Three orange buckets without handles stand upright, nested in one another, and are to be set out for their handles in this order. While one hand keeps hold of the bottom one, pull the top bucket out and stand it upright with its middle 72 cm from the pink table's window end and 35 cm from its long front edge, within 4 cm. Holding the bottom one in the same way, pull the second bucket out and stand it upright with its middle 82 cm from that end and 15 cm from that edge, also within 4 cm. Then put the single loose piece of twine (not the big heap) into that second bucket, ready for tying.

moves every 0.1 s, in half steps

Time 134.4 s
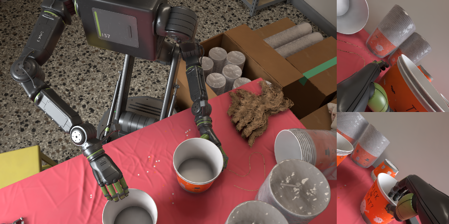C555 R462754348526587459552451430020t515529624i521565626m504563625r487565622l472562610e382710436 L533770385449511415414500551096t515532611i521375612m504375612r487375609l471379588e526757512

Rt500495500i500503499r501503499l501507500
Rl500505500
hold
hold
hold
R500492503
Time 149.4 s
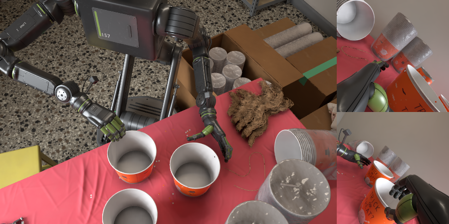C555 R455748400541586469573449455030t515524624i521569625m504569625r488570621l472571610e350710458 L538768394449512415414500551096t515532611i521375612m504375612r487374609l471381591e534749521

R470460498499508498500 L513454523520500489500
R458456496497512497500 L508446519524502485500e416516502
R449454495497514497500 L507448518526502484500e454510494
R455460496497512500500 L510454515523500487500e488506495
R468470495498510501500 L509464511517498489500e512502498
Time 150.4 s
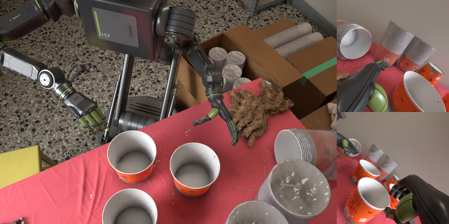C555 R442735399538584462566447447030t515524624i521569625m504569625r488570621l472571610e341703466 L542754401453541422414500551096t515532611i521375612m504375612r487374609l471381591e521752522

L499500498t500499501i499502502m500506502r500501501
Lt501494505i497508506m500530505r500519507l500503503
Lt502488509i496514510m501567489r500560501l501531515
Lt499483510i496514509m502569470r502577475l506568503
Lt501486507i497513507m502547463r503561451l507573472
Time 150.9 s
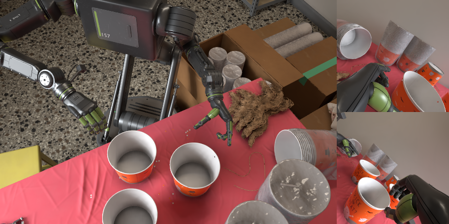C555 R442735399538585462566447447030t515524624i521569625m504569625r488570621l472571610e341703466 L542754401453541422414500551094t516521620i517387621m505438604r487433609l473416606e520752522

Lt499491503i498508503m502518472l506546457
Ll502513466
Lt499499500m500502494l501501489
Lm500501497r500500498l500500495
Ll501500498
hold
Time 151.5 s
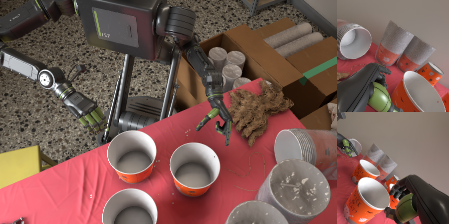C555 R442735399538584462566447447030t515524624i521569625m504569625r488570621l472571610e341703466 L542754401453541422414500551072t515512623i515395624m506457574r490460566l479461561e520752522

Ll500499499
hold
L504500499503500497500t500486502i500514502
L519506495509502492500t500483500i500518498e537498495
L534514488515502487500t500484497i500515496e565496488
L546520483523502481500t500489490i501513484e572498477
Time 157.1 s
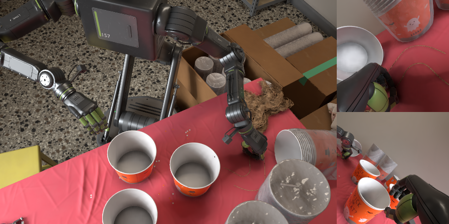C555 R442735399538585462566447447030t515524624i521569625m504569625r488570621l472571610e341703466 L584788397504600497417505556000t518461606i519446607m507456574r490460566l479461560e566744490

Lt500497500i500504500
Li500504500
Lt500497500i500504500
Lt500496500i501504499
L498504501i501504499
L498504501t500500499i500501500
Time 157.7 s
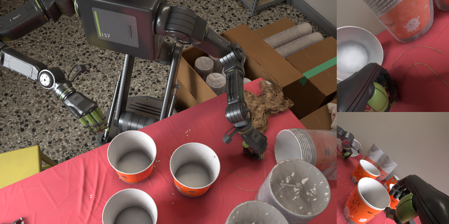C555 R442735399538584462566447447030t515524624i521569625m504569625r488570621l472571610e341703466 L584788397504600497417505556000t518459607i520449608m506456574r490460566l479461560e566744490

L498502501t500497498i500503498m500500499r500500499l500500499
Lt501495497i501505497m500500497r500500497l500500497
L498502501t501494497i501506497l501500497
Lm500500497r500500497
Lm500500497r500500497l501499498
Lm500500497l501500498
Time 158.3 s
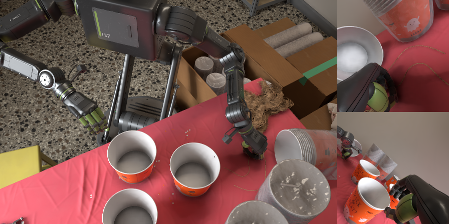C555 R442735399538585462566447447030t515524624i521569625m504569625r488570621l472571610e341703466 L584788397504600497417505556000t518459607i520449608m507456570r490460562l479460556e566744490

Lm500500497r500500497l500500498
Lm500500497r500500497l500500498
L498498501m500500497l500500498
L498494501m500500497r500499497l500499498
L498488501m500500497l500499498
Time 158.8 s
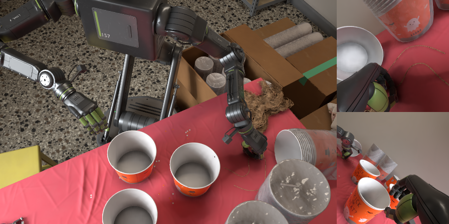C555 R442735399538585462566447447030t515524624i521569625m504569625r488570621l472571610e341703466 L584788397503600498417504556000t518459607i519449608m507456565r490460558l479460553e566744490

L496472501497500497500m500499498
L493456504498500494500r500499499l500499499
L492442506496500493500m500499499
L491438508495500491500r499499499
L491446508495500491500r499499499
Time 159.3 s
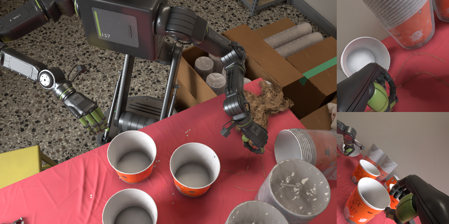C555 R442735399538585462566447447030t515524624i521569625m504569625r488570621l472571610e341703466 L583778398508600495418509556000t518459607i519449608m507455563r490459557l478458551e567743491

L493460504495500494500r499498499e508492501
L496480501e507492499
L498494501
L498498501
hold
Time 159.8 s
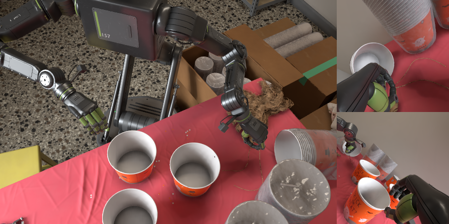C555 R442735399538585462566447447030t515524624i521569625m504569625r488570621l472571610e341703466 L582771399511599492418514556000t518459607i519449608m507455563r489457556l478458551e569741491

L497490500
L494468492496506495500
L489442483492512491500
L485418479490516488500
L483402473487520487500e526476481
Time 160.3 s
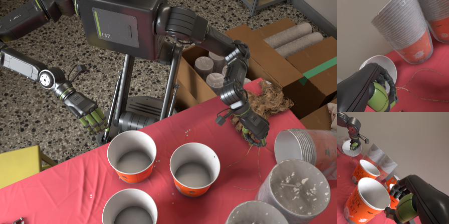C555 R442735399538585462566447447030t515524624i521569625m504569625r488570621l472571610e341703466 L580757394517597485425523562000t518459607i519449608m507455563r489457556l478458551e571739489

L482400471487522487500e526472478
L482400471486522486500e524474475
L482402471486522486500e523474471
L483406473487522487500e520476471
L486406470485524489500e517478473
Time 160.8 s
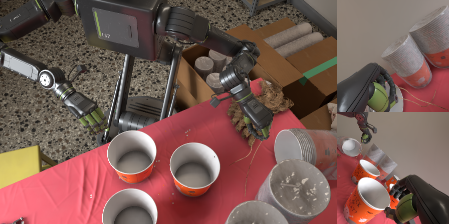C555 R442735399538585462566447447030t515524624i521569625m504569625r488570621l472571610e341703466 L576731386524592469443540572000t518459607i519449608m507455563r489457556l478458551e578732482

L485408469484526490500e514480476
L483412470482528491500e511486478
L483416473481530492500e507488484
L483416473482532494500
L482416471482532494500
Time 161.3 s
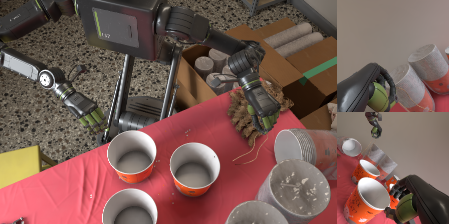C555 R442735399538585462566447447030t515524624i521569625m504569625r488570621l472571610e341703466 L571707377519584448468555577000t518459607i519449608m507455563r489457556l478458551e581727476

L480422472482530494500
L476428473481530495500
L469436478481532495500
L463442484482532494500
L457448489483530496500e505488491
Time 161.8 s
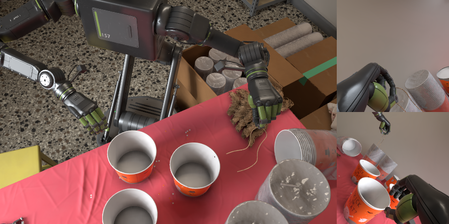C555 R442735399538585462566447447030t515524624i521569625m504569625r488570621l472571610e341703466 L562689370506573432494568573000t518459607i519449608m507455563r489457556l478458551e582724470

L451454494484530500500e505488493
L445464496487530503500
L439470501488528505500
L430476506488528505500
L424482508490530503500
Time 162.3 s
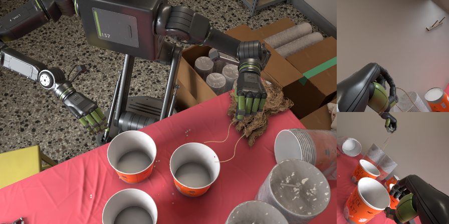C555 R442735399538585462566447447030t515524624i521569625m504569625r488570621l472571610e341703466 L545681369484564425510576564000t518459607i519449608m507455563r489457556l478458551e583722467

L419488512491530505500
L416490514489530506500
L416492514488530505500e502496496
L416492514488528505500
L416494514491528505500
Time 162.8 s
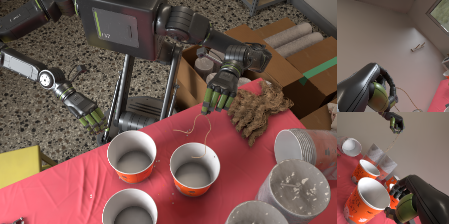C555 R442735399538585462566447447030t515524624i521569625m504569625r488570621l472571610e341703466 L524679372463557426522582553000t518459607i519449608m507455563r489457556l478458551e583721465

L416492514491530505500
L415492513488530505500
L418492513488528505500
L422492512491528505500
L426492511491528505500e511456476
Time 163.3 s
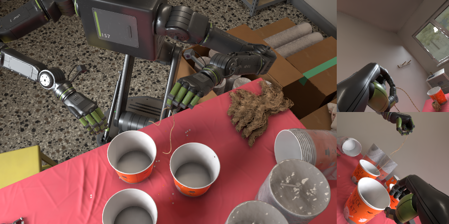C555 R442735398538585462566447447030t515524624i521569625m504569625r488570621l472571610e341703466 L499677376440548436532588536000t518459607i519449608m507455563r489457556l478458551e584715458

L434496510493522504500
L444498510496516501500
L449498511498512501500
L455498508500510500500
L457498507500510500500
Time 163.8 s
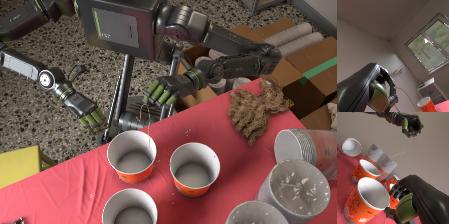C555 R442735398537585462566447447030t515524624i521569625m504569625r488570621l472571610e341703466 L485677378431546443535589529000t518459607i519449608m507455563r489457556l478458551e585706450

L458500509500510500500
L459500507500510500500
L462498508500508500500
L467498507500506500500
L475500507500506500500
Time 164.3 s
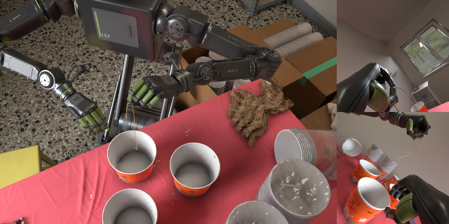C555 R442735398537585462566447447030t515524624i521569625m504569625r488570621l472571610e341703466 L476677379427546449537589527000t518459607i519449608m507455563r489457556l478458551e583703442

L488500505
L495498504
hold
hold
hold
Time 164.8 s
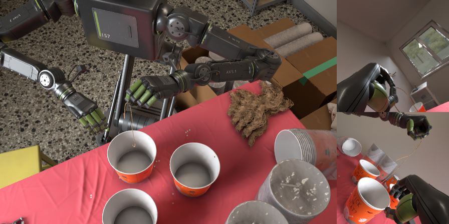C555 R442735398538585462566447447030t515524624i521569625m504569625r488570621l472571610e341703466 L474677380427546450538589526000t518459607i519449608m507455563r489457556l478458551e582703441

hold
hold
hold
hold
hold
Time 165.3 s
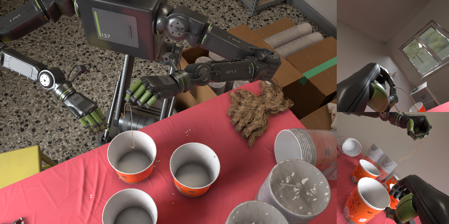C555 R442735398538585462566447447030t515524624i521569625m504569625r488570621l472571610e341703466 L474677380427546450538589526000t518459607i519449608m507455563r489457556l478458551e582703441

hold
hold
hold
hold
hold
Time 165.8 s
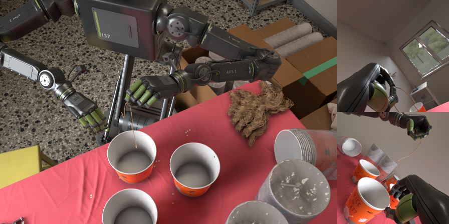C555 R442735398538585462566447447030t515524624i521569625m504569625r488570621l472571610e341703466 L474677380427546450538589526000t518459607i519449608m507455563r489457556l478458551e582703441

hold
hold
hold
hold
hold
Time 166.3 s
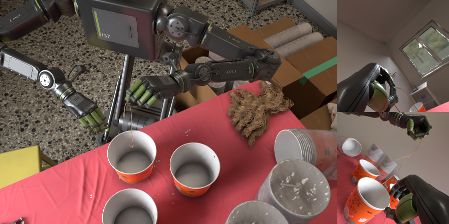C555 R442735398538585462566447447030t515524624i521569625m504569625r488570621l472571610e341703466 L474677380427546450538589526000t518459607i519449608m507455563r489457556l478458551e582703441

hold
hold
hold
hold
hold
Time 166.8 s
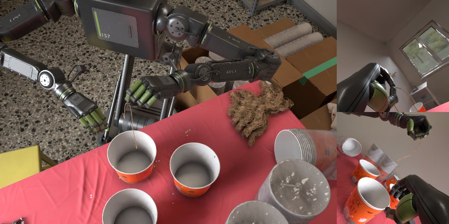C555 R442735398538585462566447447030t515524624i521569625m504569625r488570621l472571610e341703466 L474677380427546450538589526000t518459607i519449608m507455563r489457556l478458551e582703441

hold
hold
hold
hold
hold
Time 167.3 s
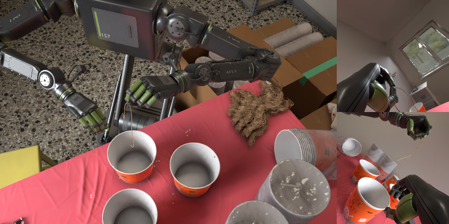C555 R442735398538585462566447447030t515524624i521569625m504569625r488570621l472571610e341703466 L474677380427546450538589526000t518459607i519449608m507455563r489457556l478458551e582703441

hold
hold
hold
hold
hold
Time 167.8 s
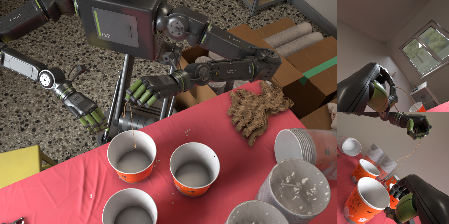C555 R442735398538585462566447447030t515524624i521569625m504569625r488570621l472571610e341703466 L474677380427546450538589526000t518459607i519449608m507455563r489457556l478458551e582703441

hold
hold
hold
hold
hold
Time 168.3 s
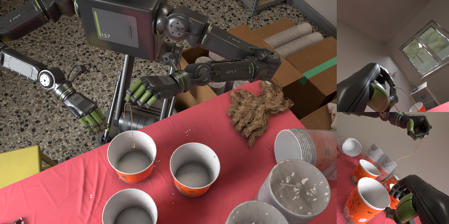C555 R442735398538585462566447447030t515524624i521569625m504569625r488570621l472571610e341703466 L474677380427546450538589526000t518459607i519449608m507455563r489457556l478458551e582703441

hold
hold
hold
hold
hold
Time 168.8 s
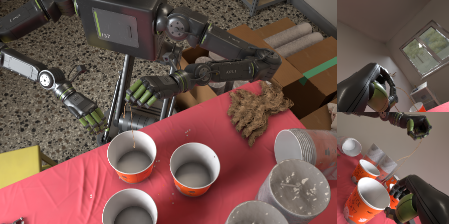C555 R442735398538585462566447447030t515524624i521569625m504569625r488570621l472571610e341703466 L474677380427546450538589526000t518459607i519449608m507455563r489457556l478458551e582703441

hold
hold
L499500506
L500514503500500497500
L502532499503500495500
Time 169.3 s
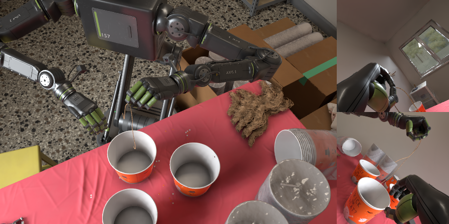C555 R442735398538585462566447447030t515524624i521569625m504569625r488570621l472571610e341703466 L474680380427547450539588526000t518459607i519449608m507455563r489457556l478458551e582703442

L503548497505500491500
L503560497507500489500
L502566496508500488500
L502566496508500488500
L500568497508500488500
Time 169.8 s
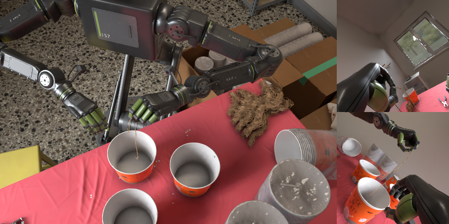C555 R442735398538585462566447447030t515524624i521569625m504569625r488570621l472571610e341703466 L475698378433557454547582533000t518459607i519449608m507455563r489457556l478458551e584702445

L500570500509500485500
L498570501510500484500
L496570501512500483500
L494572502512500483500
L491570505510500484500
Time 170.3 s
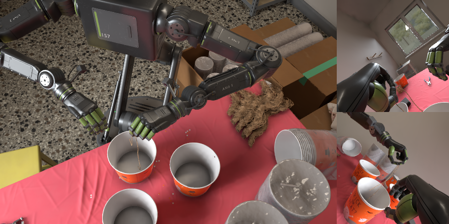C555 R442735398538585462566447447030t515524624i521569625m504569625r488570621l472571610e341703466 L475716377441570459558572540000t518459607i519449608m507455563r489457556l478458551e583703443

L488570507510502484500
L484568508512502483500
L482566510512500483500
L479566512512500483500
L479564512512500483500
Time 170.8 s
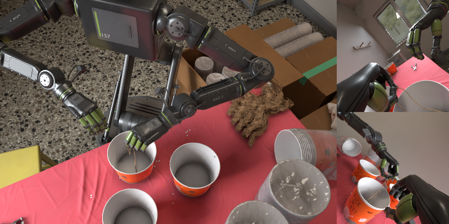C555 R442735398538585462566447447030t515524624i521569625m504569625r488570621l472571610e341703466 L471738380454583469569555547000t518459607i519449608m507455563r489457556l478458551e579713439

L479562509510500484500
L482560510507500486500
L485556510505500491500
L490556510505500493500
L495550509503500495500
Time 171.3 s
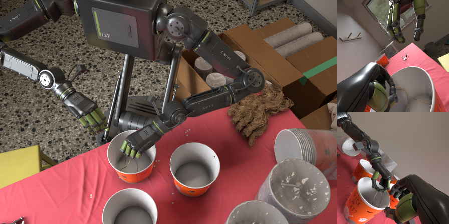C555 R442735398538585462566447447030t515524624i521569625m504569625r488570621l472571610e341703466 L468754381462589474574546550000t518459607i519449608m507455563r489457556l478458551e573723438

L495540509
L495530507500500497500
L498516504
hold
L498498501
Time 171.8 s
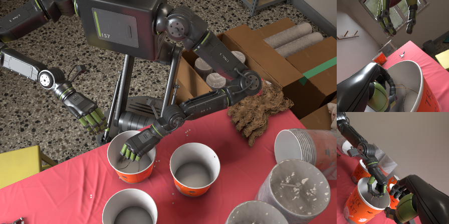C555 R442735398538585462566447447030t515524624i521569625m504569625r488570621l472571610e341703466 L467761383464590475575544550000t518459607i519449608m507455563r489457556l478458551e571727439

hold
hold
Lt500499498i500499498m500501503r500501502l500501501
Lt500508500i499489500m500501506r500501504l501503503
Lt500513498i498482500m500502508r501503507l501502507
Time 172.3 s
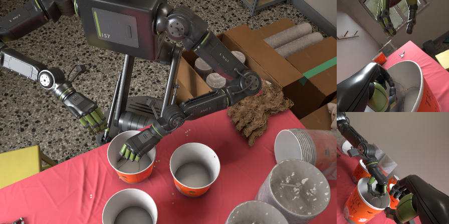C555 R442735398538585462566447447030t515524624i521569625m504569625r488570621l472571610e341703466 L467761383464590475575544550000t518463606i519443607m507456567r490458559l478460553e571727439

Lt500515501m500500508r500502508
Lt499510501m500500506l500500504
Li499497500r500500502l500500502
Lr500500501
Lr500500501
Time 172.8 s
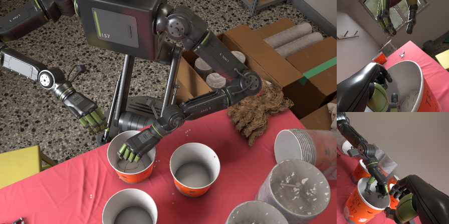C555 R442735398538585462566447447030t515524624i521569625m504569625r488570621l472571610e341703466 L467761383464590475575544550017t517475607i517431608m507457574r490460565l478461559e571727439

hold
hold
hold
L500494503
L501476504
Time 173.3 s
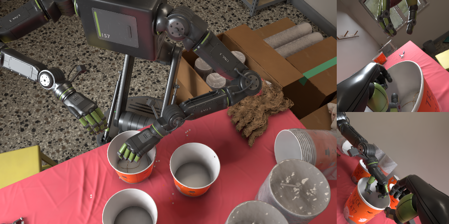C555 R442735398538585462566447447030t515524624i521569625m504569625r488570621l472571610e341703466 L467760383464590475575544550017t517475607i517431608m507457574r490460566l478461559e571727439

L503452503
L503428503e512462483
L504416502e512454480
L509412495498500504500
L513414484495500509500
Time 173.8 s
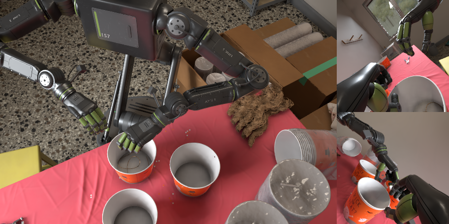C555 R442735398538585462566447447030t515524624i521569625m504569625r488570621l472571610e341703466 L469740382462589474574546550017t517475607i517431608m507457574r490460566l478461559e574717435

L518418472490500516500
L525420461485500520500
L526432463487500519500
L520448471490500516500
L509472485
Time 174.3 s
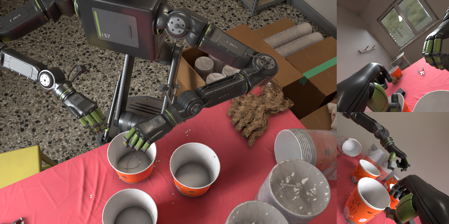C555 R442735398538585462566447447030t515524624i521569625m504569625r488570621l472571610e341703466 L474723372450579465565561544017t517475607i517431608m507457574r490460566l478461559e579706437

L502490496
hold
hold
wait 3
L498500504
hold
